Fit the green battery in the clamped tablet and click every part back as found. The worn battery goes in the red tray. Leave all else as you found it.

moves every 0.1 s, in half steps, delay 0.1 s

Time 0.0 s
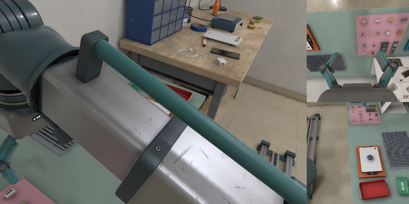C536 R459578311500600500449500414096e480529299

hold
R503500505500498500500
R509500516500492500500
R519500533500484500500
R528500551500476500460
R540500567500468500460
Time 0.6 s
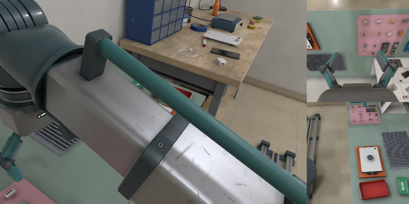C536 R461578315500600500453500412095e482529303

R550502585500460500462
R554502594500454500500
R557504599500452500500
R559506601500452500500
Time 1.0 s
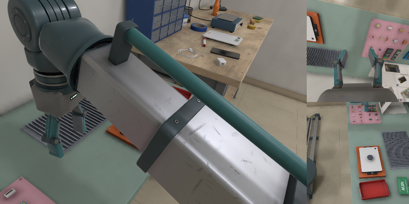C536 R469579329500600500475500403053e489529316

R560508602502452499500
R560510602502452499500
R560510602502450499500
R559512601500450500500
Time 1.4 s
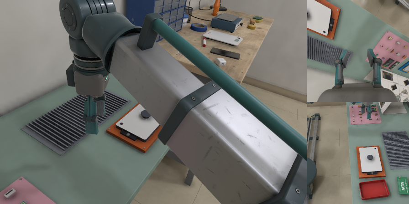C536 R479580346500600500503500400053e497531331

R559516601500450500500
R559520601502452499500
R560522602502452499500
R560522602503452500500
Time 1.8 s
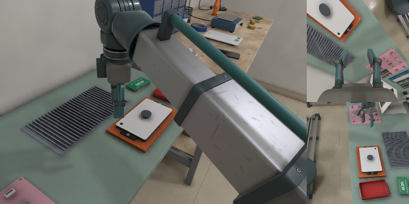C536 R489583363500600499531499405053e505533346

R560524602501452502500
R559526601500452500500
R559530601502450499500
R559530601502450499500
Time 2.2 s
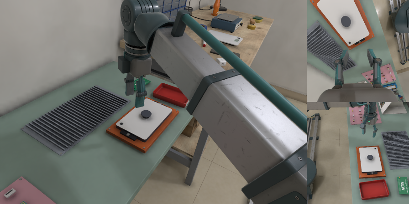C536 R499587380500600499556500417053e513536362

R559532601502452499500
R557530595500454500500
R551528586500458500500
R542522571500466500500
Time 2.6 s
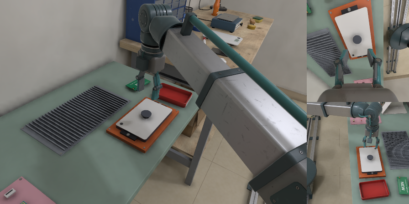C536 R508592397500600499577500436053e520541377

R532518556502474499500
R520512535502484499500
hold
hold
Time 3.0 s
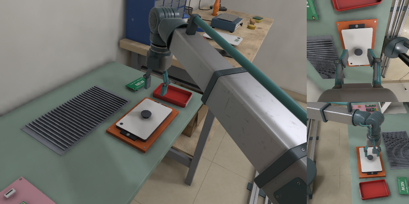C536 R513595406500600500586500448053e524543384

hold
R500500500
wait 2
R494500492
R488502479
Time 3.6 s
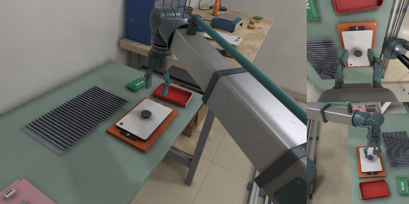C536 R513595406500600500586500449053e524543383

R476508463
R469520449
R466548445
R470574450
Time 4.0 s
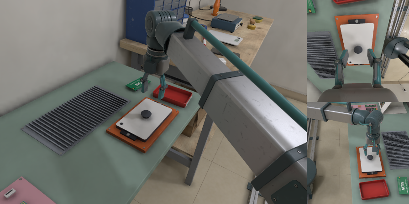C536 R509598398500600500586500449053e520545376

R480588468
R491588484
R497570495
R500552500
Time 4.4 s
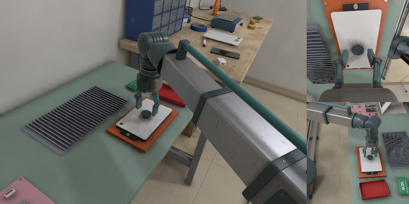C536 R507612394500600500586500448053e518558372

R500530500
hold
hold
hold
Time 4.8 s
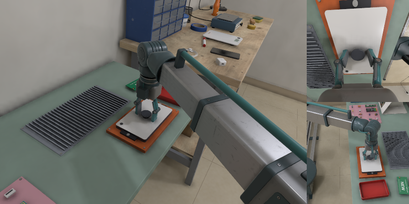C536 R507616394500600500586500449053e518561372

R500502500500498500490
R500502500500498500490
R500502500500500500490
hold
R500504500500500500481
hold
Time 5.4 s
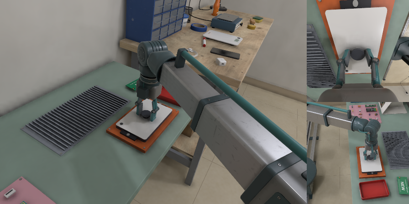C536 R507616394500600500586500449044e518561372

hold
hold
hold
hold
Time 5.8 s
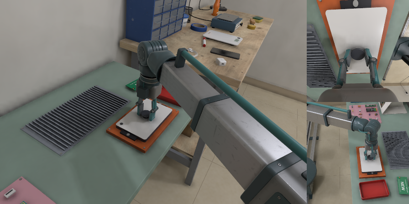C536 R507615394500600500586500449036e518560372

hold
hold
R500492500
R498480497
R484470474
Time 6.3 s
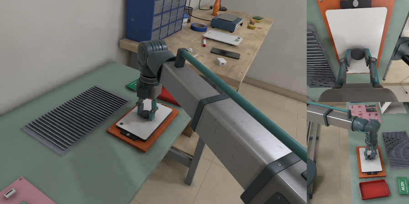C536 R507615394500600500586500449036e518560372

R468470447
R449482416
R438492397
R431496385
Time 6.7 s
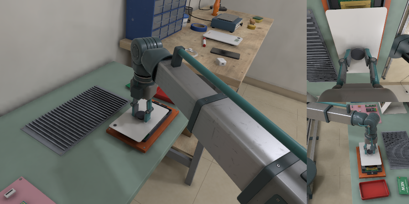C536 R499611383500600500586500449036e513556361

R428498380
R428500377
R428500377
R428500380
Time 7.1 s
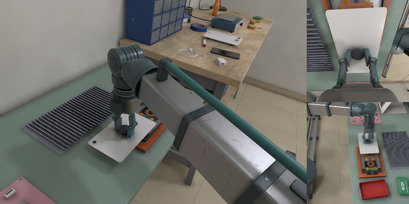C536 R487611362500600501586500449036e503557343

R431506385
R443530405
R459554431
R476562463
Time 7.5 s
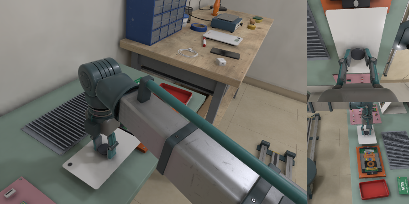C536 R477615345500600501586500449036e495560328

R491554484
R497532495
R500516500
R500504500
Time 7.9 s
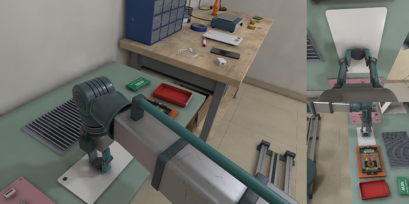C536 R476622343500600500586500449036e494566326

hold
hold
R500500500500500500518
hold
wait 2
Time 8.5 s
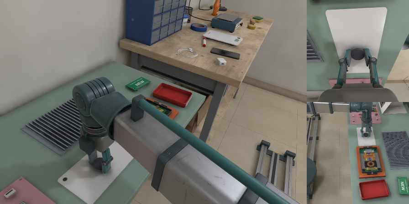C536 R476622343500600500586500449042e494566326

hold
hold
R500494500
R500484500
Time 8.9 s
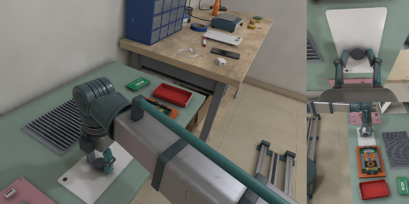C536 R476622343500600500586500449054e494566326

R503466505
R509446516
R521442537
R539454566
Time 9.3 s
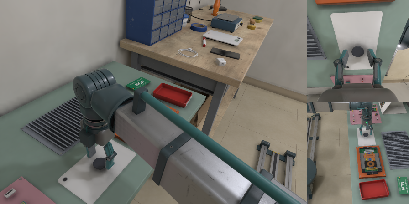C536 R477614346500600500586500449054e495560328

R553474590500500500497
R561488604
R564496609500500500497
R564498609
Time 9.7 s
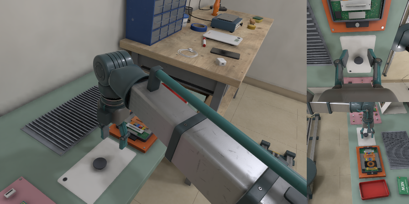C536 R487611362500600500586500449051e503557342

R562502603
R556504593
R542510571
R525518543
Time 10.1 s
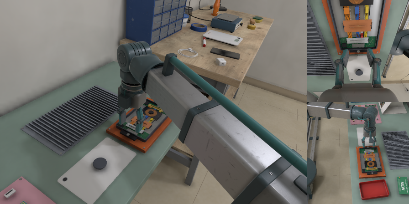C536 R496611378499600500586500449051e510557357

R511520519
hold
R501506502
hold
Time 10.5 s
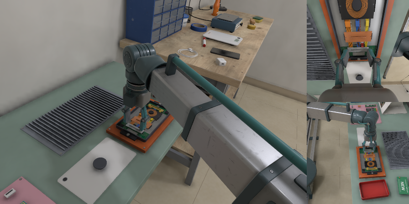C536 R498614380500600500586500449051e511559359

hold
R500508500
R500516500
R500522500
R500520500
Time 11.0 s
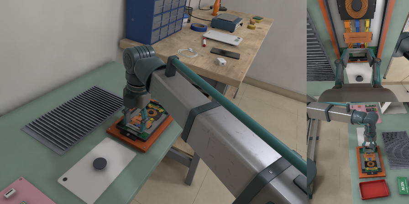C536 R498616380500600500586500449051e511561359

R500514500
hold
hold
R500502500500500500490
R500502500500500500490
R500502500500500500490
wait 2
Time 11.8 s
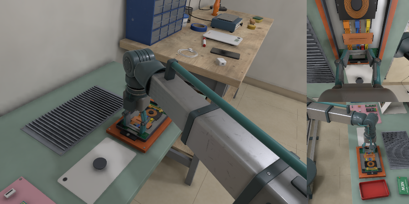C536 R498617380500600500586500449051e511562359

hold
R500504500500500500490
R500504500500500500490
hold
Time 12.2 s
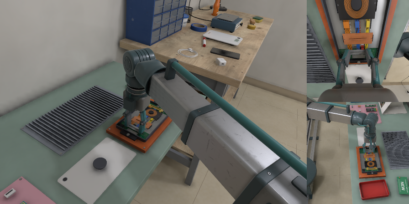C536 R498617380500600500586500449043e511562359

hold
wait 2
R500494500
R496482501500502500500
R476472504500508500500
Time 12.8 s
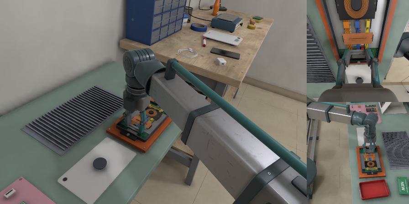C536 R498617380500600500586500449043e511561359

R453470509500514500500
R421480516500524500500
R396490519500530500500
R381496522500534500500
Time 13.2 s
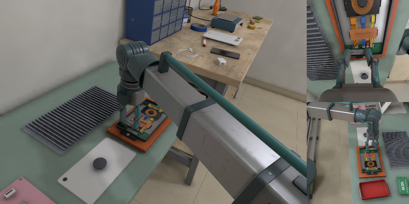C536 R489612382500600500581500441043e501558362

R375500524500536500500
R375500524500538500500
R380502524500536500500
R399518520498530501500
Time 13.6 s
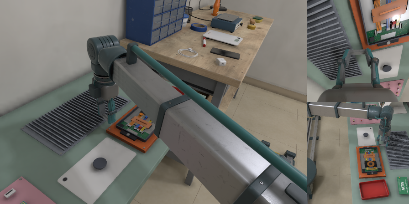C536 R469612386501600500567500425043e482558367

R423534515500522503500
R455542509501514502500
R478538503
R493526500
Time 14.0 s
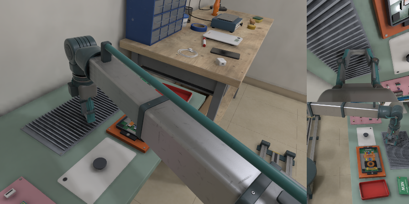C536 R456617388500600500557500418043e472563369

hold
hold
hold
R501502502500500500510
R501502502500500500509
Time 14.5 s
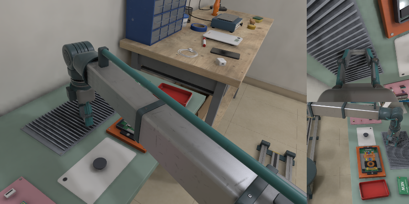C536 R456620388500600500556500417043e472564369

hold
hold
hold
hold
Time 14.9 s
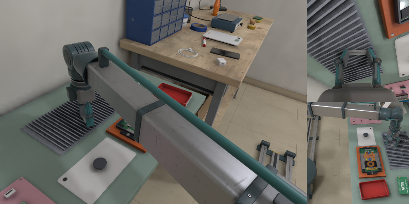C536 R456620388500600500556500417052e472564369

R500492500
R500480500
R512468499500496500500
R533458499500490500500
R568460499500482500500
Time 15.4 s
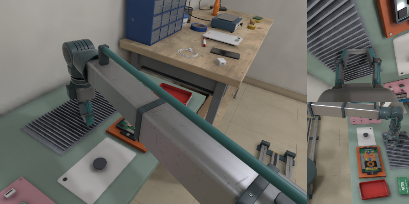C536 R457616388500600500557500418052e474560369

R599474499500474500500
R620488501500468500500
R632498500500466500500
R635500501500466500500
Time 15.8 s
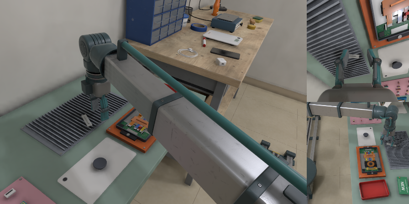C536 R473612388500600500569500427052e491557368

R634500499499466498500
R626504499499466498500
R612514499499470498500
R583524500500478500500
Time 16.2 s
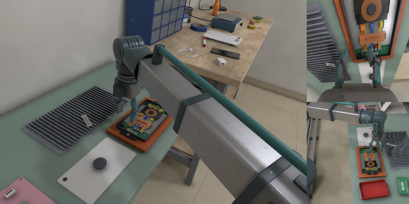C536 R495612388500600500582500443052e510558367

R547532501
R518528502
R503518500
hold
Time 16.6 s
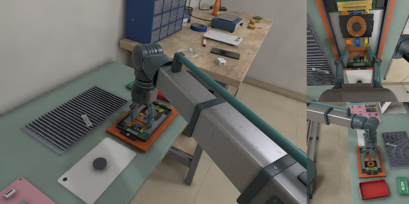C536 R503617388499600500586500449052e516562367

hold
R500502500500500500490
R500502500500500500490
R500502500500500500490
hold
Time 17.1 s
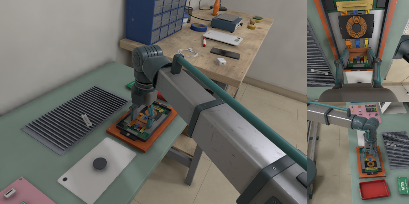C536 R503617388500600500586500449048e516562367

R500504500500500500489
hold
hold
hold
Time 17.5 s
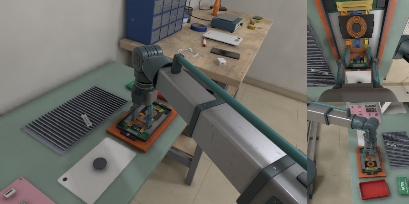C536 R503617388500600500586500449043e516562367

hold
hold
hold
hold
